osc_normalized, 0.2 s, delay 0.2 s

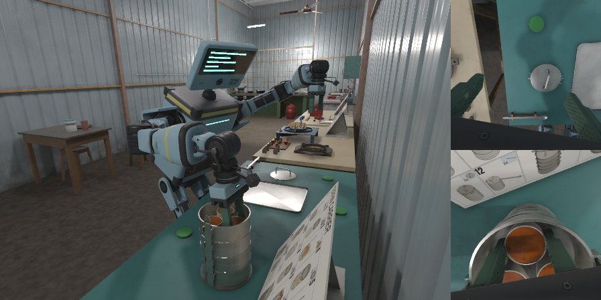R 627 -453 166, 14 3 -99, 13 -99 -1, 48. L 499 390 365, -1 0 -100, 0 -100 0, 110. Base. Camera 986 -897 534, -63 72 -28, 76 65 -3

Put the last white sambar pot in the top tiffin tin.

[0.000, 0.000, 0.000, 0.000, 0.000, 0.000, -0.15, 0.000, 0.000, 0.000, 0.000, 0.000, 0.000, -0.25, 0.000, 0.000, 0.000]
